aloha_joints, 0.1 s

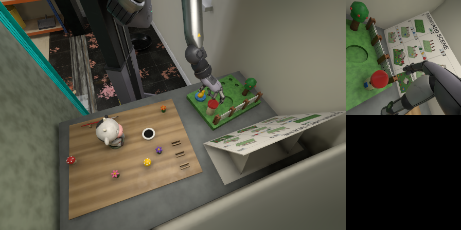R joints 135 -1 -33 116 -55 24 66, 469 -348 170, -1 0 -100, 92 -38 -1, 81, tips 13 -10 103, 20 89 104, 5 89 105, -8 34 55. Torso joints 827. Base. Camera 387 -808 702, -9 53 -84, 98 19 1
[2.356, -0.024, -0.583, 2.028, -0.961, 0.426, 1.146, 1.00, 0.013, -0.010, 0.103, 0.020, 0.089, 0.104, 0.005, 0.089, 0.105, -0.008, 0.034, 0.055, 0.827, 0.000, 0.000, 0.000]

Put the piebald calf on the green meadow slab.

[2.426, -0.052, -0.627, 2.125, -0.883, 0.358, 1.202, 1.00, 0.013, -0.011, 0.104, 0.020, 0.090, 0.105, 0.005, 0.089, 0.105, -0.008, 0.034, 0.055, 0.827, 0.000, 0.000, 0.000]
